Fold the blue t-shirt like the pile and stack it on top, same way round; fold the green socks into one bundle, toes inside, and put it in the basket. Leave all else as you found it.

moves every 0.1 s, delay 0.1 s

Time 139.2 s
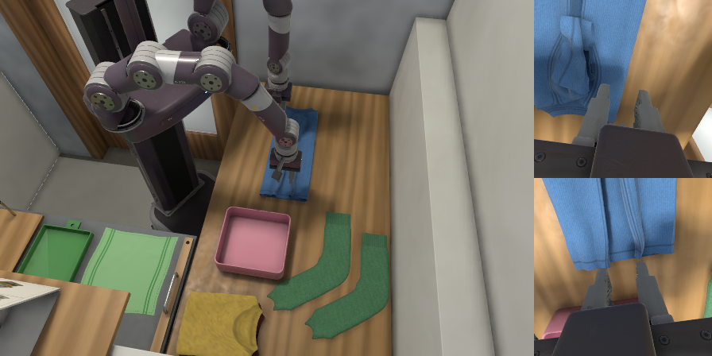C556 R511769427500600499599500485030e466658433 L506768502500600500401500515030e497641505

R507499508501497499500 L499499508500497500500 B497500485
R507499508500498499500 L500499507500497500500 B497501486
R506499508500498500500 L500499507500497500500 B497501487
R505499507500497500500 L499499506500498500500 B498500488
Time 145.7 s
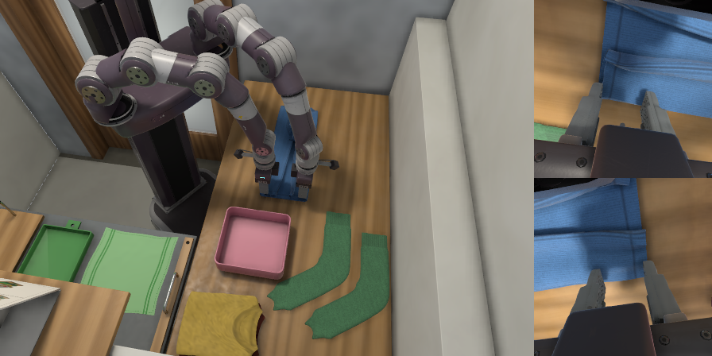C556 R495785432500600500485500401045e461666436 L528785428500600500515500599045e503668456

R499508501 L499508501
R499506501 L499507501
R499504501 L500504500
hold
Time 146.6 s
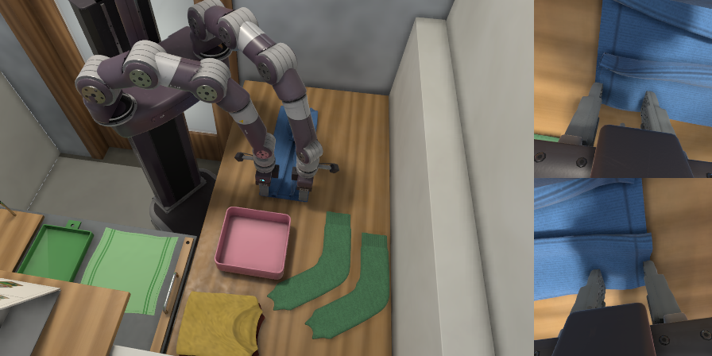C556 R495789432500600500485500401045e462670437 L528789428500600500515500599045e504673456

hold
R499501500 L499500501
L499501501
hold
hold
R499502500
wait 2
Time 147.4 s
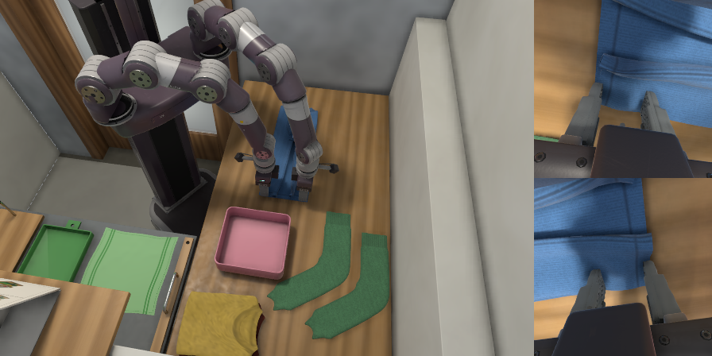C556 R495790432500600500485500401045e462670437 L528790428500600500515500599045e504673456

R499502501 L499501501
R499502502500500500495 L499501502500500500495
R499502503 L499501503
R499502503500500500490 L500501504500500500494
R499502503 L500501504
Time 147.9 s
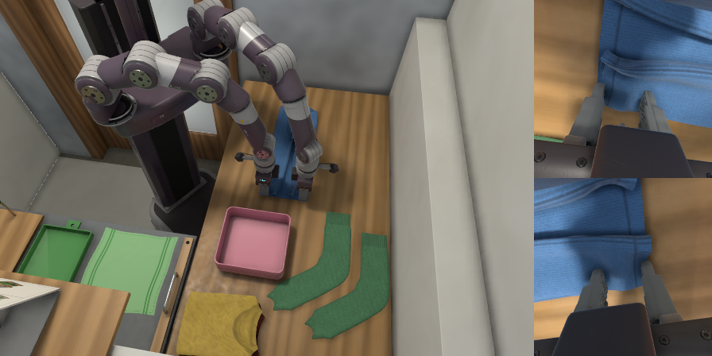C556 R495790433500600499485500401040e462670437 L528790428500600500515500599040e504673456

R498502504501500500495 L499501504501500500495
R498502504 L499501504
R498502503500500501494 L499501504500500500494
R499502503 L499501504
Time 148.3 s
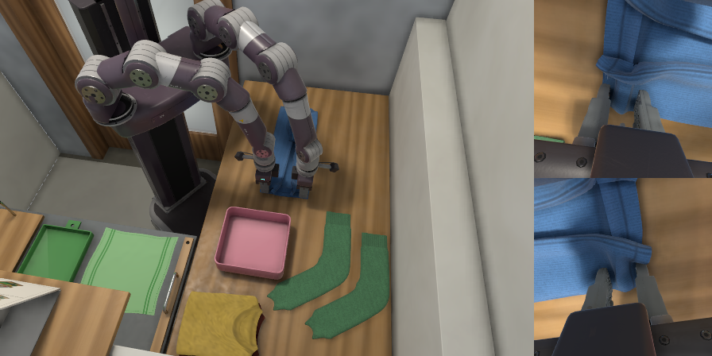C556 R495790434501600500485500401029e462670438 L529790429500600500515500599029e504672456

R499502504500500501494 L499501504500500500494
R499502504 L500501504
R498502503501500500493 L500501504501500500493
R498502503 L499501504
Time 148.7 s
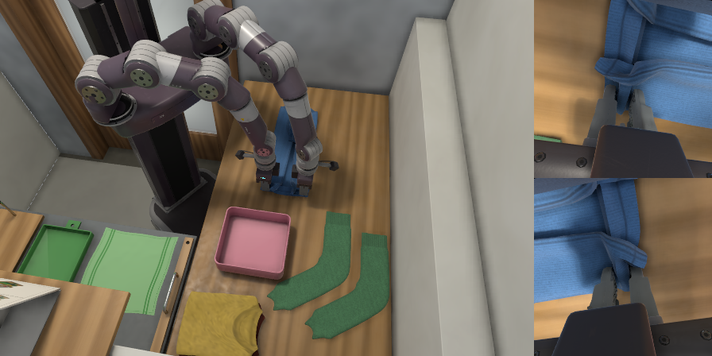C556 R495790435500600499485499401018e462670439 L529790430500600499515501599018e505672457

R498502503500499500496 L499501504500500500496
R499502504 L499501504
R499502504500500501500 L500501504
hold
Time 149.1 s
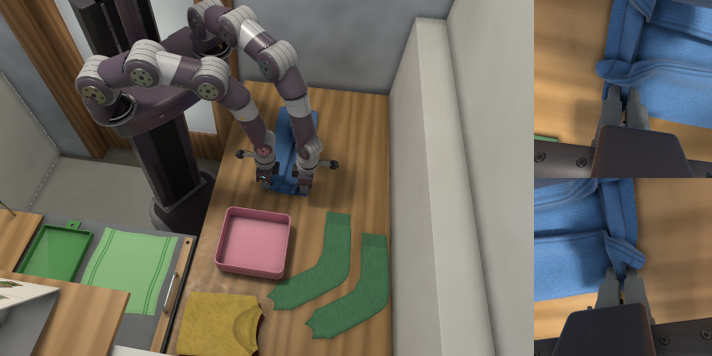C556 R496790436501600499485500401009e462670439 L529790431500600499515501599009e505671457

L499501502
hold
R498502501501500500495
R498502501501500500495
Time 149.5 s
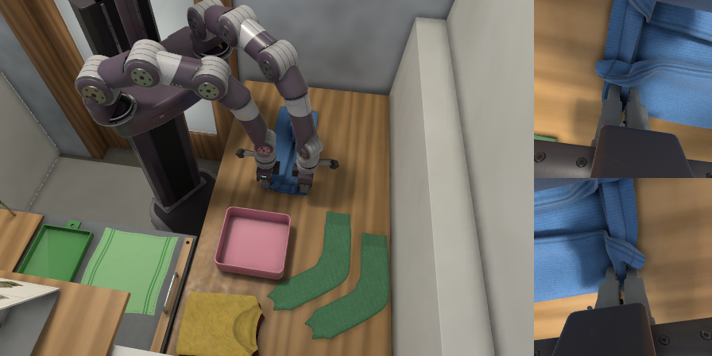C556 R496790436500600499485500401009e462670440 L529790432500600499515501599009e505671458

hold
hold
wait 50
R498499502 L499498500
R498495503 L499495500
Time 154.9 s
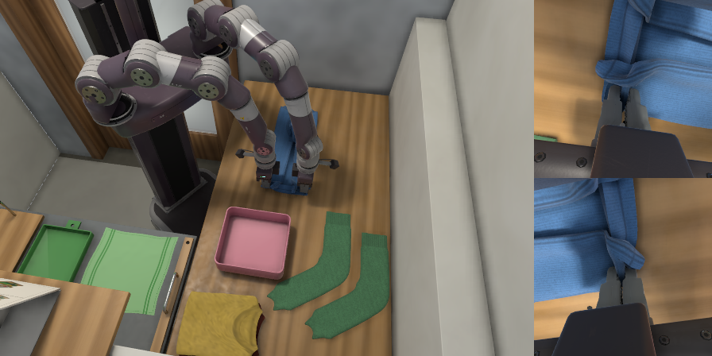C556 R496790436501600500485500401007e462670439 L529790432500600499515501599008e505671458

R498492502 L499492500
R499489501 L498489500
R499487500 L498486499
R499484498 L498484498
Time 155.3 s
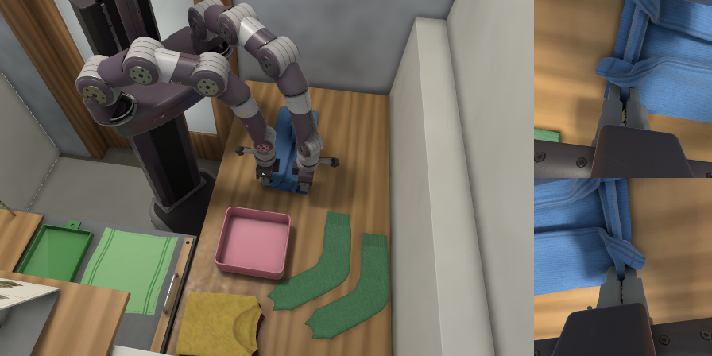C556 R495787437500600500485500401007e462667440 L529787432500600500515500599008e505669458

R498481497 L499481497
R498479496 L498480496
R498478495 L498477495
R497477493 L498476494
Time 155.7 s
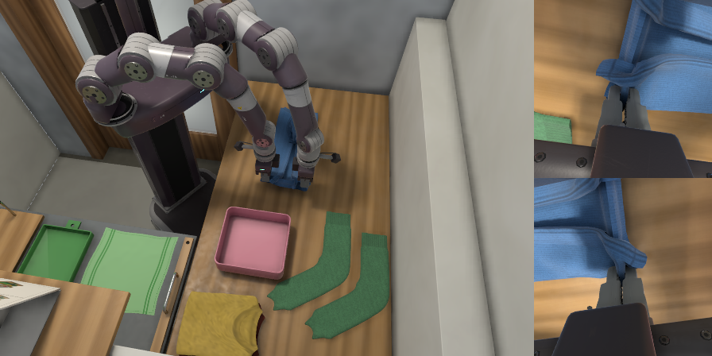C556 R495779436501600500485500401007e461661439 L529779430500600499515500599008e504662458

R497476493 L498476493
R497476493 L497476492
R498477492 L497476492
R498478492 L497478492
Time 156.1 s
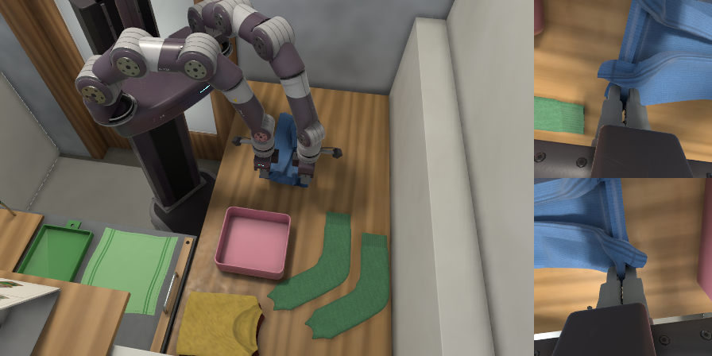C556 R495768432501600500485500401007e458652437 L528768427500600500515500599008e501655458

R497479491 L498479491
R497480490 L498480491
R497481488 L497480489
R497481487 L496480487
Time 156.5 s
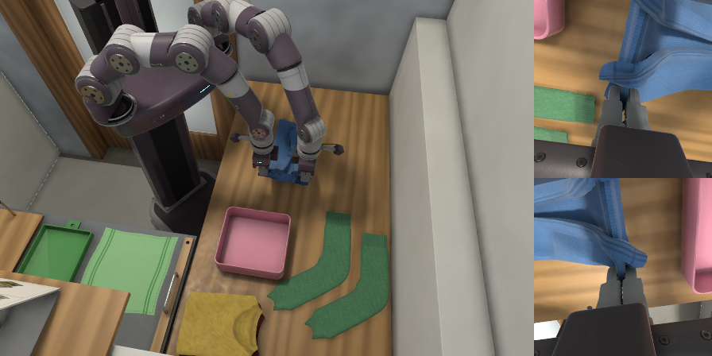C556 R494759428501600500485501401007e455645435 L528760423500600500515500599008e499649458

R497481486 L496481485
R496482485 L496482486
R496483486 L497483486
R496484486 L497484486
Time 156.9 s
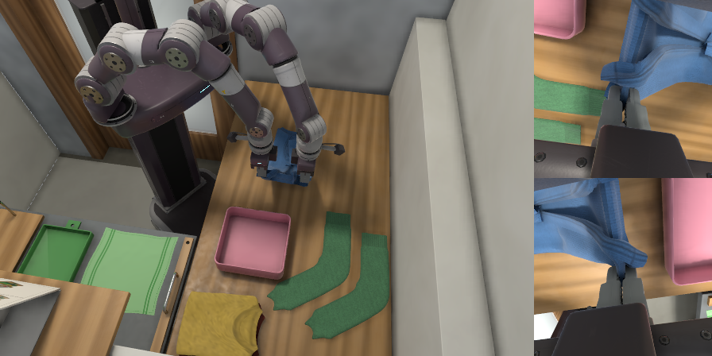C556 R493752422501600501485501401007e451639432 L527752417500600500515500599008e496646457

R497486488 L497486489
R497488490499500501500 L497488490
R498490492 L497490492
R498492493 L498491493
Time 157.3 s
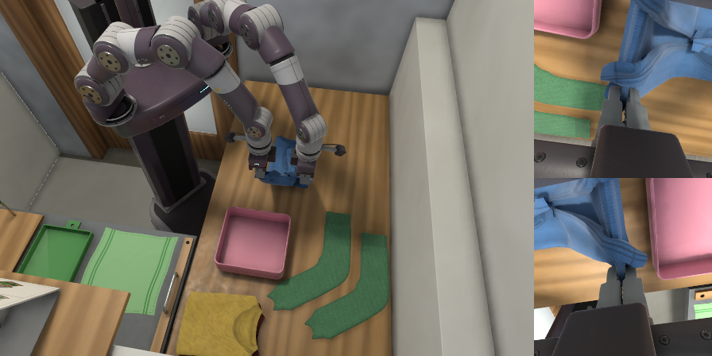C556 R492746417500600500485500401007e448636430 L526746412500600500515500599008e494645456

R498492494 L498492494
R498493494 L498493494
R498494495 L498494495
R498495496 L499495497
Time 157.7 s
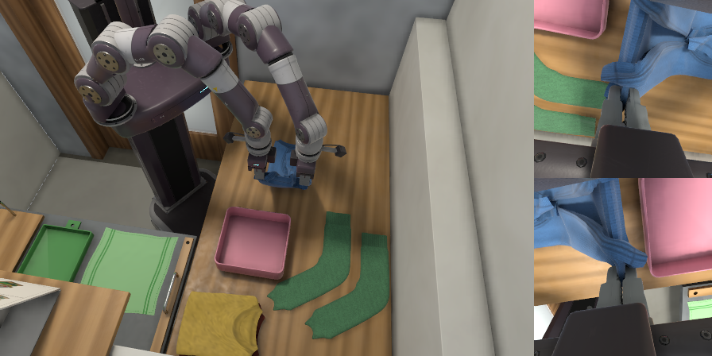C556 R492743414500600500485500401007e447634428 L525743409500600500515500599008e493645455

L499497499
hold
hold
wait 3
R500500503 L500500503
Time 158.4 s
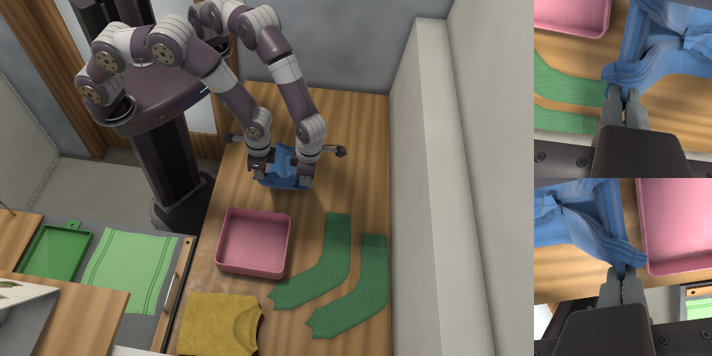C556 R492743413500600500485500401007e447634428 L525743408500600500515500599008e493645455

R502501506 L501501506
R502502509 L501502509
R501502511 L501502511
R501503513 L501502513
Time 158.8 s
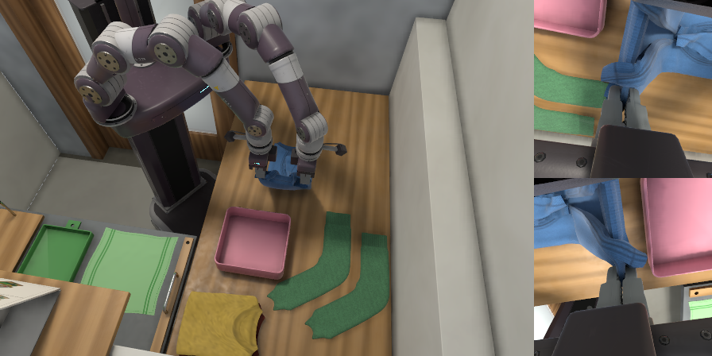C556 R493744416500600500485500401007e447634429 L526744411500600500515500599008e493644456

R501503515 L501503515
R502504518 L502504517
R502505520 L502505520
R502505521 L502505522
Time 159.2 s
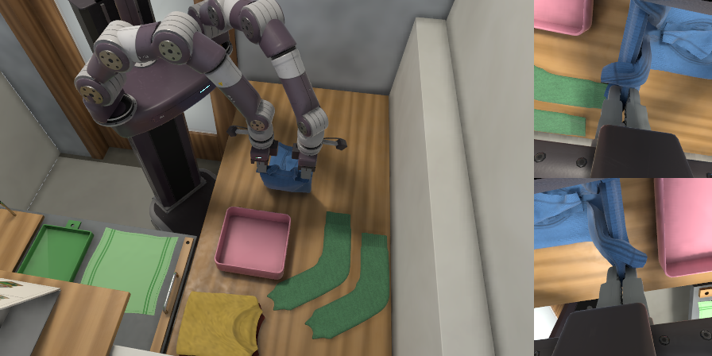C556 R494745423500600500485500401007e449635432 L527746417500600500515500599008e495642459

R502505522 L502505523
R502506523 L503505523
R503506523 L503506523
R503506524501500499500 L503506523
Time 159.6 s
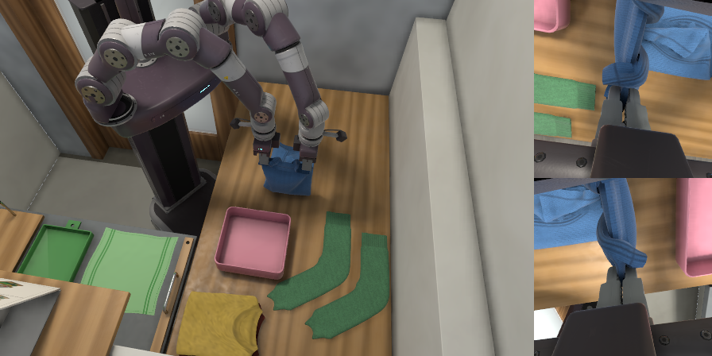C556 R495748432499600499485499401007e451637438 L528748427500600499515501599008e497640463

R503506525 L502506524
R503506525 L503506525
R503506526 L503507526
R503507526 L503508526
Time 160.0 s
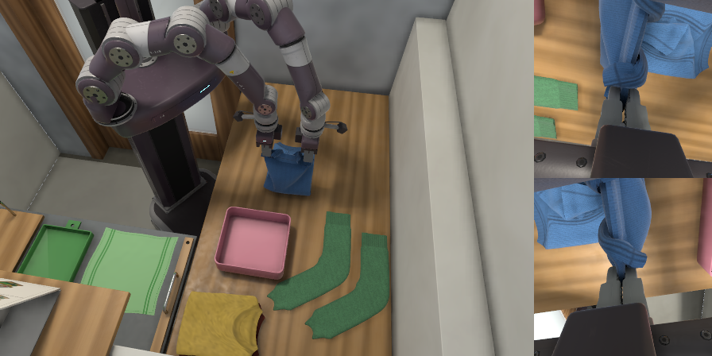C556 R497751442500600500485500401007e452639443 L530751437500600499515501599008e499638467

R503508526 L503508526
R502509524 L502509524
R502510522 L502509522
R502512520 L502512521
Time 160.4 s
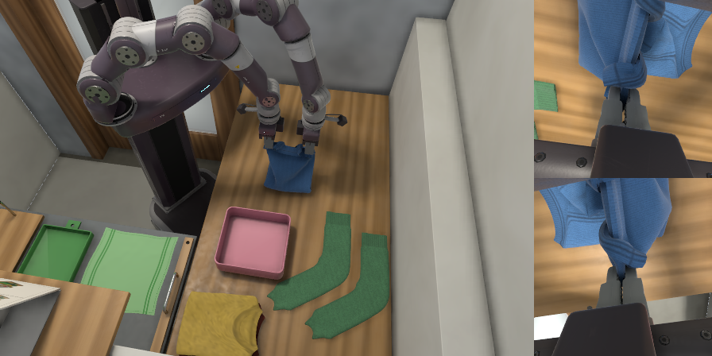C556 R499755453500600500485500401007e455643450 L532756448500600499515501599008e503638472

R501514519 L502514519
R501517519 L502517519
R501519518 L502519518
R502520516 L502520516
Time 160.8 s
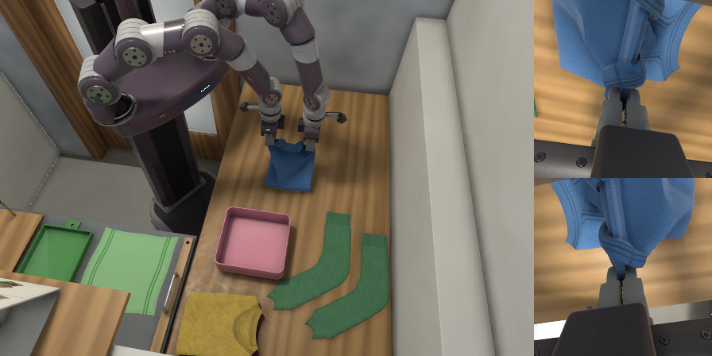C556 R500762462500600500485500401007e457648455 L533763457500600499515501599008e507642475

R501520515 L501520515
R501519513 L500519512
R500518511 L500518510
R500517508 L500516508
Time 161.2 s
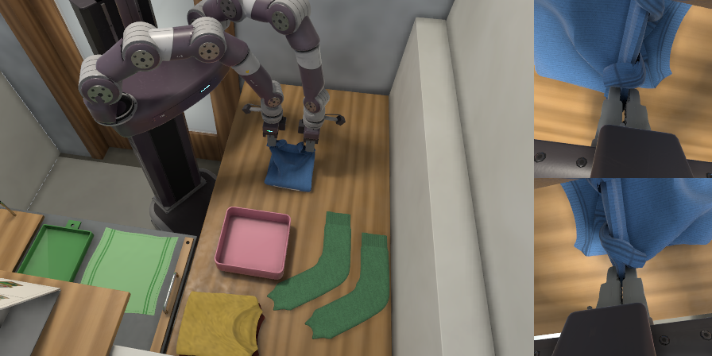C556 R501771468500600500485500401007e459657460 L534772462500600500515501599008e512648476

R500516506 L500516507
R500515505 L500515506
R500514505 L500514505
R499512504 L499512503
